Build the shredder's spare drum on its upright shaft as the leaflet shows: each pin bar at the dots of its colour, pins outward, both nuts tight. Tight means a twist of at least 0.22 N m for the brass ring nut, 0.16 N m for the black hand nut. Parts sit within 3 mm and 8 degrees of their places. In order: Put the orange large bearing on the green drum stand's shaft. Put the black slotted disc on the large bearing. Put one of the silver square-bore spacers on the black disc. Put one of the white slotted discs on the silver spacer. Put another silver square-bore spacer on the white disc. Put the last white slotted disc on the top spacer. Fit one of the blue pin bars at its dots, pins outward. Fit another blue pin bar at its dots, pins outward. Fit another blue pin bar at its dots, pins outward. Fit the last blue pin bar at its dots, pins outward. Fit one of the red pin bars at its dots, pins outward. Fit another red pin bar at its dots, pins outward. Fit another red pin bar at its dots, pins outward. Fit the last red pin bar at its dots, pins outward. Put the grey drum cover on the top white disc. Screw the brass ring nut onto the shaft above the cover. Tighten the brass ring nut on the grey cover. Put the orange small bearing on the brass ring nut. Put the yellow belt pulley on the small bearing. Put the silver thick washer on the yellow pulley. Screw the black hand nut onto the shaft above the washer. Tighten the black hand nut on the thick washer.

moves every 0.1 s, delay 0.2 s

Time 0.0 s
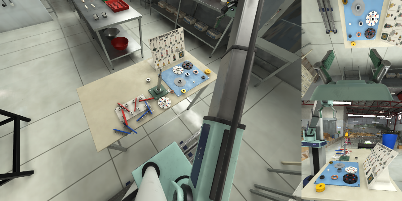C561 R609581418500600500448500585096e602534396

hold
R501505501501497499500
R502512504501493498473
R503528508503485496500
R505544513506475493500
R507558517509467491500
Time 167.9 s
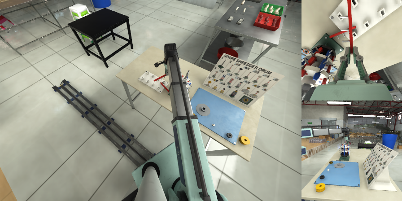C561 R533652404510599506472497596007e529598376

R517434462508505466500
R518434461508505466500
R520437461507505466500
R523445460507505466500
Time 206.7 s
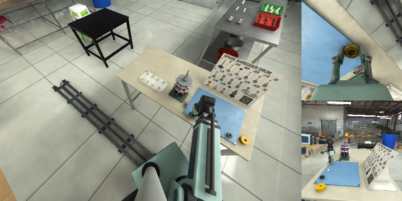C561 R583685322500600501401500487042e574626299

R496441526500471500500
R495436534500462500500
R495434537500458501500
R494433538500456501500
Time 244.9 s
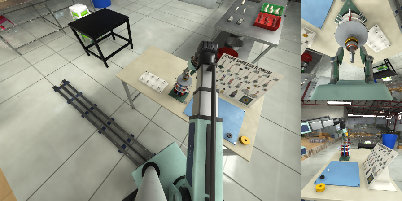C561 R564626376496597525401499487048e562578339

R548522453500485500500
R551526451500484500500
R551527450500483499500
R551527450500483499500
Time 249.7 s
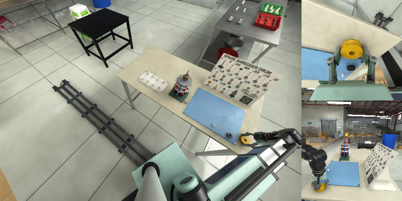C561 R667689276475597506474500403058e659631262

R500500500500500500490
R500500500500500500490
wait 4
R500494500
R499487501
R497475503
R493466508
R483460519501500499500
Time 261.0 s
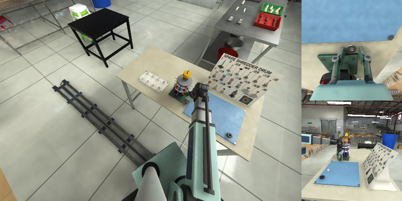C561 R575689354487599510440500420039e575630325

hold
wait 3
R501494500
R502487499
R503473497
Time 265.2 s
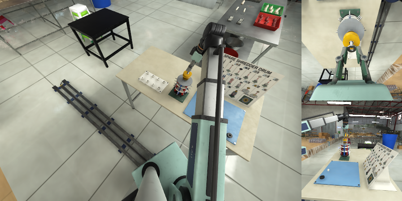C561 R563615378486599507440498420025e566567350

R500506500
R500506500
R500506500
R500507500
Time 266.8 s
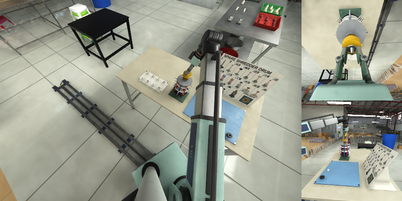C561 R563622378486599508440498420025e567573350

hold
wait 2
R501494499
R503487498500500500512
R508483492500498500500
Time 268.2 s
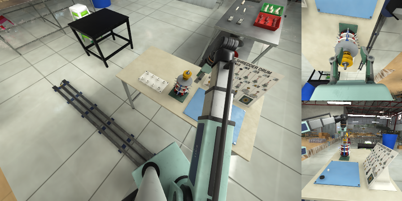C561 R578624361487599505456498410050e578575335

R543534449499484497500
R544533449500484497500
R544533449500484497500
R543533449500484497500
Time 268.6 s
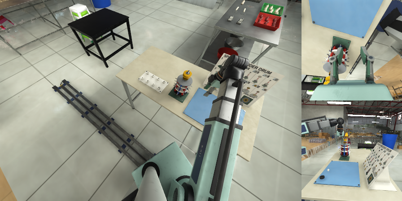C561 R593636343489599502474499404050e589585320

R543534449500484497500
R543534449500484497500
R543533449500483497500
R543533449500483496500
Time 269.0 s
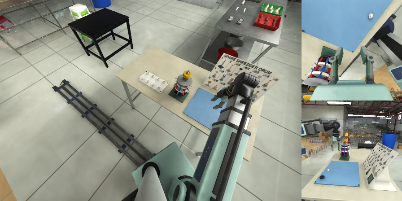C561 R608647325492600500493500400050e600595304

R543533449500484496500
R543533449500484497500
R543533449500484497500
R542532451501484497500
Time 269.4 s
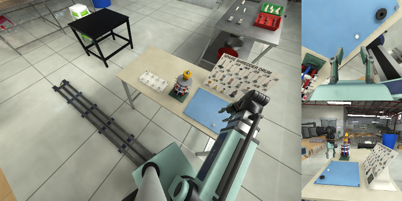C561 R623659308495600499512500401050e610605289

R539530454501485497500
R531524464500488497500
R522517475500492498500
R512509487
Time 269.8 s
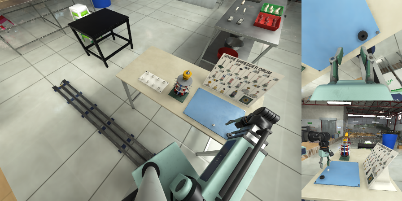C561 R637670290498600500531501405050e619614274

R505503494500498499500
hold
hold
R500500500
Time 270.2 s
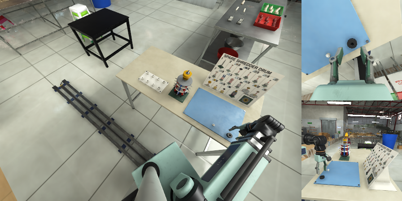C561 R643675284499600500538500407050e623618269

hold
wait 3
R500504500
R500509500
R500518501
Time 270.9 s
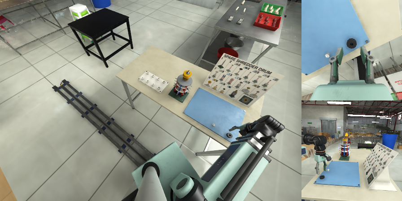C561 R643675284500600500538500408050e623617269

R500525501
R500527501
R500524500
R500517500
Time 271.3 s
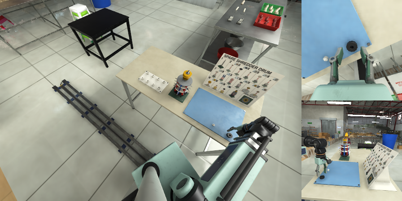C561 R643681284500600500538500408050e623622269

R500511500
hold
hold
hold
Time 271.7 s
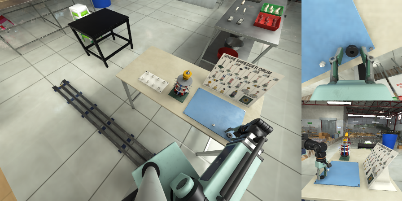C561 R643687284500600500538500408051e623627269

R500500500500500500460
R500500500500500500460
R500500500500500500460
hold
R500500500500500500463
hold
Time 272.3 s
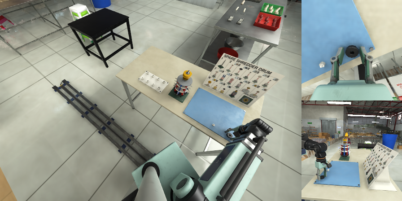C561 R643687284500600500538500408037e623628269

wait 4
R500494500
R500487500
R497476502
R492468505500498500500
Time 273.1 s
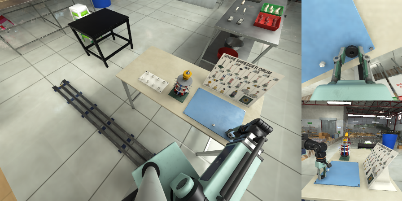C561 R643686284500600500538500408035e623627269

R479462512500495500500
R465461519500491500500
R453461525500489500500
R447461529500488500500
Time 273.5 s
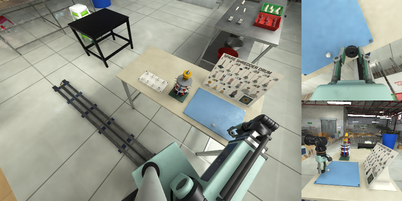C561 R639675286500600500541500409035e621619270

R445461531500487501500
R445462531500486501500
R445462531500486501500
R444462531500487500500
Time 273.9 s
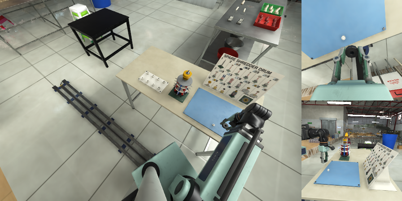C561 R621661296501600500554499416035e606608277

R444461531500487500500
R444462532500487501500
R445462533500486501500
R447463534500487501500
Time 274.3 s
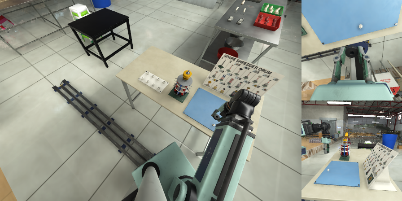C561 R602648307501600499567499425035e591598285

R451464538500487501500
R456466543500488501500
R462468549500489501500
R467470555500490500500
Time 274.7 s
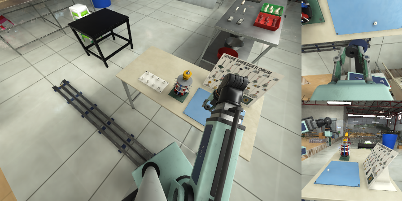C561 R585635319501600499577499437035e577587295

R473472560501490500500
R478475565501491500500
R481476567500491501500
R482476568500492501500
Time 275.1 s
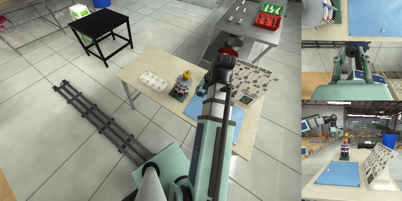C561 R574625338501600500585499447035e568578313

R482476568500492500500
R482477567501492500500
R484482559501493500500
R487489549501494500500
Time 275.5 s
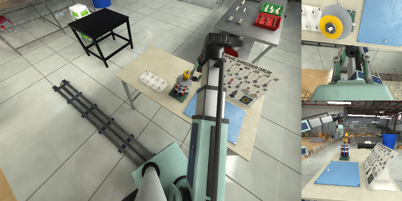C561 R567617361501600499589499455035e563569336

R492498530
R496505515
R499506504
hold
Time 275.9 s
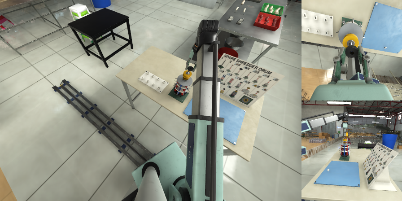C561 R563613377501600500592499461035e560564353

hold
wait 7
R500501500499500501500
R500502500499500502500
R500503500498500502500
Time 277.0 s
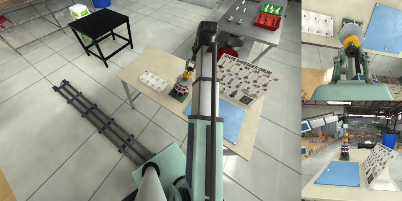C561 R563615377501600500592499461035e559566354

R500504500
R499505500499500501500
R500506500
R500507500
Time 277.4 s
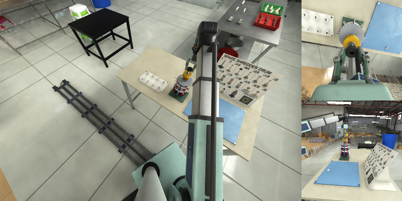C561 R563615377499600499592500461035e560567355

R500507500
R500508500
R500507500
R500506500
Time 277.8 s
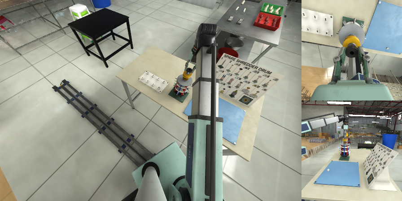C561 R563618377499600498592501461035e561568355

R500504500
hold
hold
R500500500500523500500
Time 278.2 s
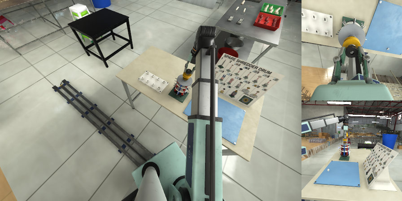C561 R563620377499600498592500461035e561571355

R500501500500546500500
R500501500500563500500
R500501500500568500500
R500501500500569500500
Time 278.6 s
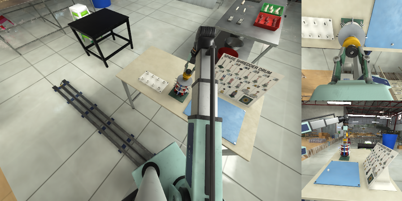C561 R563620377499600498581500442034e561571355

R500501499500570500500
R500501499500570500500
R500501499500570500500
R500501499500569500500
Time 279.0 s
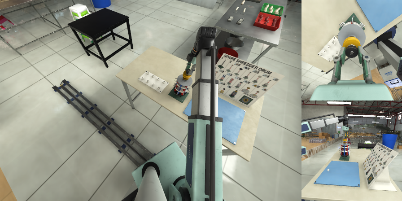C561 R563620377498600500513500401034e561571354

R500501499500569500500
R500501499500570500500
R500501499500570500500
R500501499500570500500
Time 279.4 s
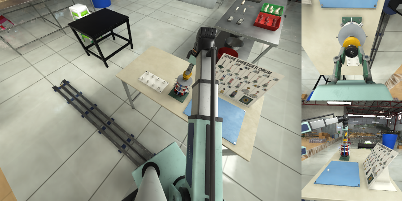C561 R563620377499600502436500423034e561571353

R500501500500570500500
R500501500500570500500
R500501500500570500500
R500501500500570500500
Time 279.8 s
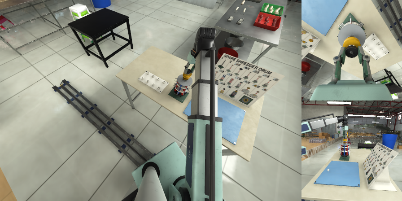C561 R563620377500600502400500496034e560571352

R500501500500570500500
R500501500500570500500
R500501500500570500500
R500501500500570500500
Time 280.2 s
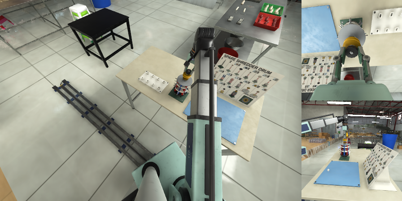C561 R563620377502600501430500571034e559571353

R500501500500570500500
R500501500500570500500
R500501500500569500500
R500501500500569501500
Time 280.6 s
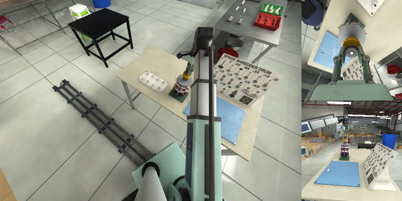C561 R563620377502600500506500600034e559571354

R500501500500570501500
R500501500500570500500
R500501500500566500500
R500501500500547500500
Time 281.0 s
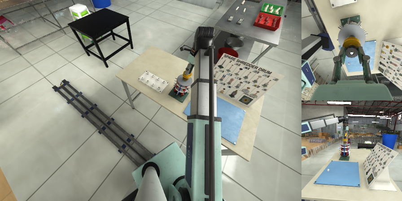C561 R563620377501600498577500563034e559571355

hold
hold
hold
hold
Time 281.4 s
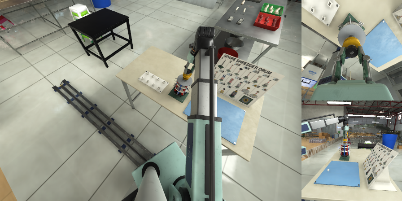C561 R563620377500600498600500508034e560571355

hold
R500501500500500500512
R500501500500495500500
R500501500500476500500
R500500500500453500500
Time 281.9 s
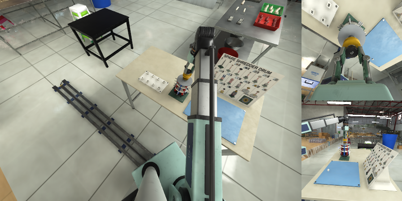C561 R563620377500600498600500506035e560571355

R500499500501437500500
R500499500502431500500
R500500500502429500500
R500500500501429500500
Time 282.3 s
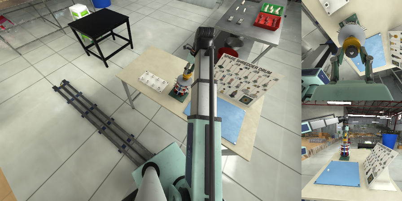C561 R563621377501600499582500557047e560571354

R500500500500429500500
R500500500500429500500
R500500500500429500500
R500500500500428500500
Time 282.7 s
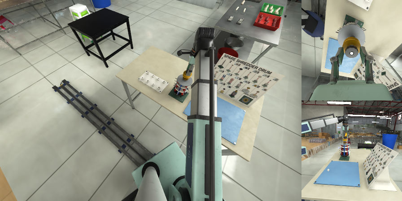C561 R563621377501600501512499599047e560571353

R500500500500428500500
R500500500500429500500
R500500500500429500500
R500500500500429500500
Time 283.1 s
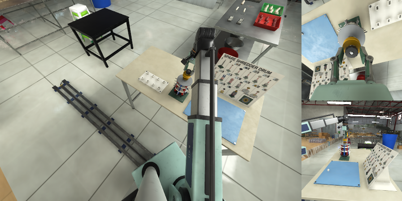C561 R563621377500600501433499574047e560571353

R500500500500429500500
R500500500500429500500
R500500500500429500500
R500500500500428500500
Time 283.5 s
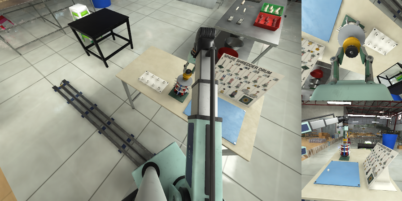C561 R563621377499600501400499499047e560571353

R500500500500428499500
R500500500500429499500
R500500500500429500500
R500500500500429500500
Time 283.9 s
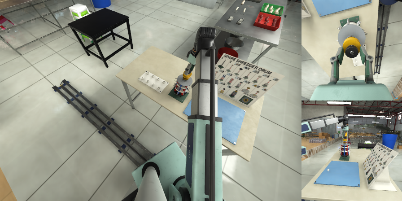C561 R563621377499600500435499424047e561571354

R500500500500429500500
R500500499500433500460
R500500499500452500460
R500500500500475500460
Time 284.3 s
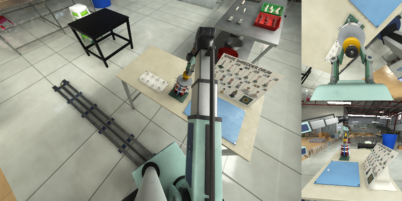C561 R563621377500600499514499401047e560571354

R500500500500492500461
R500500500500503500500
R500500500500524500500
R500500500500546500500
